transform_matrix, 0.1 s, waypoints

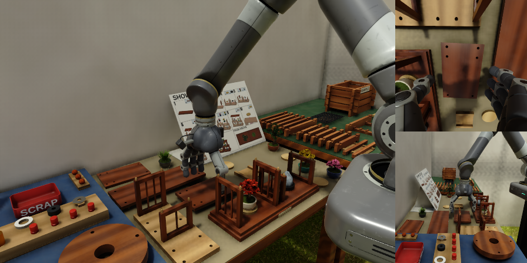R 549 -5 72, 0 0 -100, 96 -28 0, 121, tips 0 -73 176, 30 71 178, 0 71 178, -30 71 178. Base. Camera 61 625 524, 60 -72 -35, -78 -63 -3
matrix: 0.277 0.961 -0.004 0.549 0.961 -0.277 0.002 -0.005 0.001 -0.005 -1.000 0.072; gripper: 0.121; thumb: 0.000 -0.073 0.176; index: 0.030 0.071 0.178; middle: 0.000 0.071 0.178; ring: -0.030 0.071 0.178
base: 0.000 0.000 0.000

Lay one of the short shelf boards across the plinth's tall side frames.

matrix: 0.276 0.961 0.002 0.549 0.961 -0.276 0.003 -0.005 0.003 0.002 -1.000 0.066
